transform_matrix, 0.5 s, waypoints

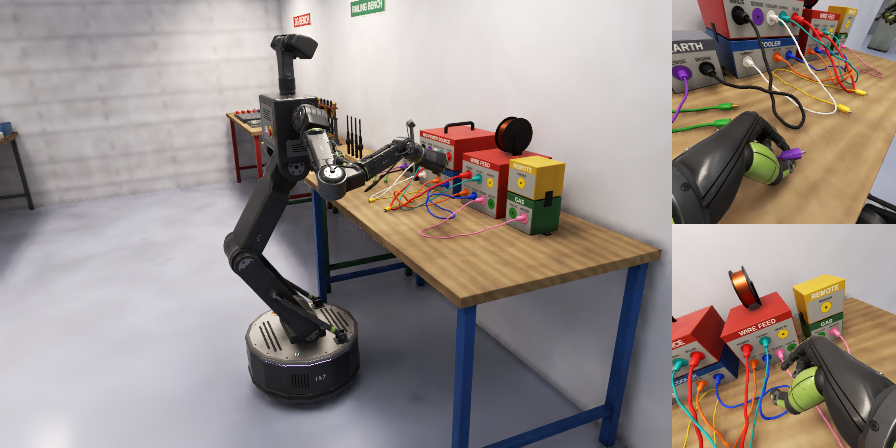R 465 -354 1017, 42 67 -61, 84 -54 -1, 19, tips 15 23 124, 15 71 125, 6 43 74, -10 40 66, -21 39 60. L 353 228 836, -28 -60 -75, -91 41 1, 4, tips 15 -33 124, 16 -59 125, 7 -44 65, -10 -40 58, -21 -40 53. Base. Camera -468 -1890 1457, 31 89 -34, 94 -35 -5
right matrix: 0.337 0.841 0.424 0.465 0.512 -0.541 0.667 -0.354 0.790 -0.007 -0.613 1.017; gripper: 0.019; thumb: 0.015 0.023 0.124; index: 0.015 0.071 0.125; middle: 0.006 0.043 0.074; ring: -0.010 0.040 0.066; little: -0.021 0.039 0.060
left matrix: -0.304 -0.912 -0.276 0.353 -0.686 0.410 -0.601 0.228 0.661 0.007 -0.750 0.836; gripper: 0.004; thumb: 0.015 -0.033 0.124; index: 0.016 -0.059 0.125; middle: 0.007 -0.044 0.065; ring: -0.010 -0.040 0.058; little: -0.021 -0.040 0.053
base: 0.000 0.000 0.000

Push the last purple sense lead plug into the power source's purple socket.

right matrix: 0.336 0.841 0.424 0.465 0.512 -0.542 0.667 -0.354 0.791 -0.007 -0.612 1.017; index: 0.015 0.070 0.125; middle: 0.006 0.044 0.074; ring: -0.010 0.040 0.065
left matrix: -0.063 -0.997 -0.054 0.410 -0.758 0.082 -0.647 0.230 0.649 0.000 -0.761 0.946; gripper: 0.000; thumb: 0.017 -0.047 0.119; index: 0.018 -0.044 0.120; middle: 0.007 -0.045 0.063; ring: -0.010 -0.041 0.057; little: -0.021 -0.042 0.051
